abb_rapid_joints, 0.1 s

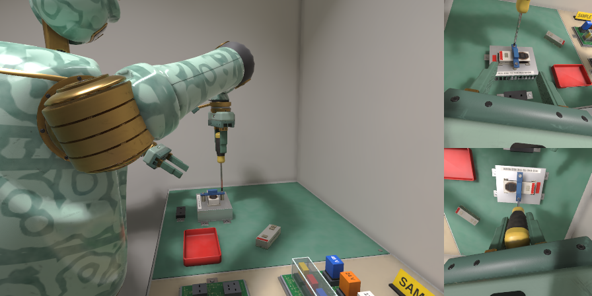R joints 119 -8 -110 56 -91 101 -134, 533 65 218, -3 -1 -100, 30 95 -2, 29. L joints 14 44 -12 140 76 -76 -160, 433 153 146, 55 -62 -56, -74 -67 0, 70. Torso joints 282. Base. Camera -23 -586 388, 64 74 -19, 75 -66 -3
T_ROB_R: MoveAbsJ [119.0,-8.5,-110.2,56.4,-91.2,101.1,-134.4], vmax, fine, tool0;
T_ROB_R: g_MoveTo 29.3;
T_ROB_L: MoveAbsJ [13.8,44.3,-12.3,140.4,75.7,-75.5,-159.6], vmax, fine, tool0;
T_ROB_L: g_MoveTo 70.2;
Set_torso [282.4];
Set_base [0.0,0.0,0.0];

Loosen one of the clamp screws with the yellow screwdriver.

T_ROB_R: MoveAbsJ [118.8,-8.4,-110.2,56.4,-91.1,101.0,-134.8], vmax, fine, tool0;
T_ROB_R: g_MoveTo 0.3;
T_ROB_L: MoveAbsJ [13.8,44.3,-12.3,140.4,75.7,-75.4,-159.7], vmax, fine, tool0;
Set_base [0.1,-0.2,0.0];
